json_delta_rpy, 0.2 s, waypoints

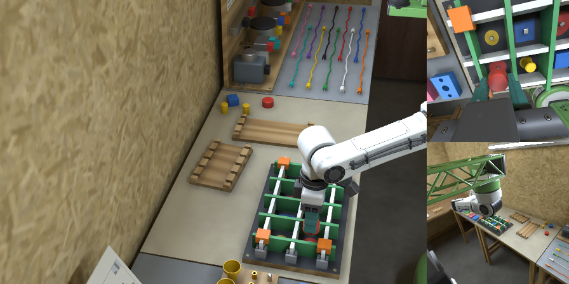R 573 485 98, 0 0 -100, 2 -100 0, 38. Base. Camera 474 1520 1081, 25 -77 -59, -96 -28 -4

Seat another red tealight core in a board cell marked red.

{"arm": {"position": {"x": 0.0, "y": -0.7, "z": -1.5}, "rotation": {"roll": 0.0, "pitch": 0.0, "yaw": 0.1}, "grip": 0.00}, "base": {"forward": 0.0, "left": -0.1, "turn_left": 0.0}}
